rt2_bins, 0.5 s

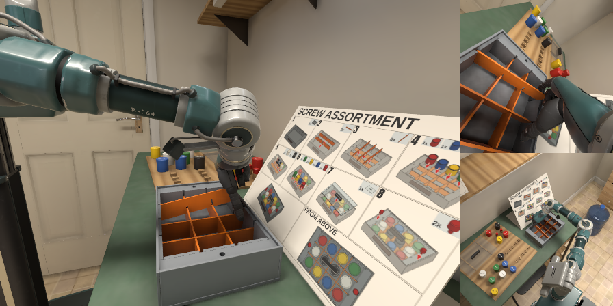R 485 -482 940, 22 -2 -97, 21 98 3, 72, tips 15 -12 123, 16 105 123, 6 43 73, -10 40 66, -22 39 60. Base. Camera 284 -881 1162, 42 88 -25, 91 -42 3

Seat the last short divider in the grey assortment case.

0 129 133 121 128 128 128 65 128 128 128 128 128 128 128 128 128 128 128 128 128 128 128 128 128 128
